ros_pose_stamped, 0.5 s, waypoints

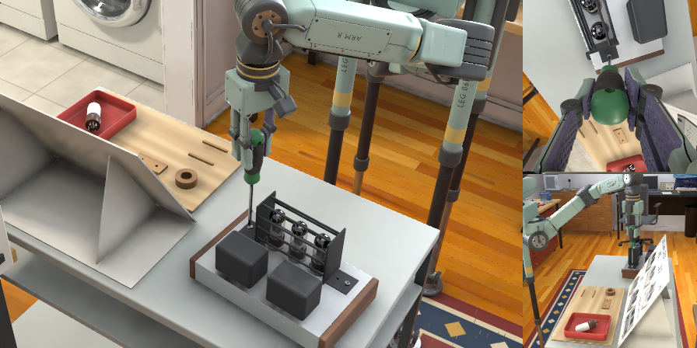R 728 -72 233, 0 0 -100, 88 -48 0, 31. Base. Camera 1631 356 1037, -69 -32 -65, -45 89 4
pose: {position: {x: 0.7285, y: -0.0724, z: 0.2329}, orientation: {x: 0.860, y: 0.511, z: 0.003, w: 0.000}}
gripper: {position: 0.0311}
base: {forward: 0.0000, left: 0.0000, turn_left: 0.000}

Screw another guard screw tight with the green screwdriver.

pose: {position: {x: 0.7283, y: -0.0721, z: 0.2258}, orientation: {x: 0.905, y: 0.426, z: 0.002, w: 0.001}}
gripper: {position: 0.0194}
base: {forward: 0.0000, left: 0.0002, turn_left: 0.000}
